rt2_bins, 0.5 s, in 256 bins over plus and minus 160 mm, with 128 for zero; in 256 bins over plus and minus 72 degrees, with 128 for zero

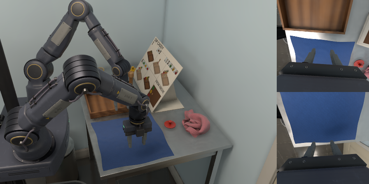R 471 -154 93, 0 0 -100, 99 13 0, 50. L 440 107 93, 0 0 -100, 99 13 0, 50. Base. Camera 323 -946 900, 15 81 -56, 98 -17 2

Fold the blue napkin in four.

0 131 127 87 128 128 128 139 129 128 87 128 128 128 139 128 128 128
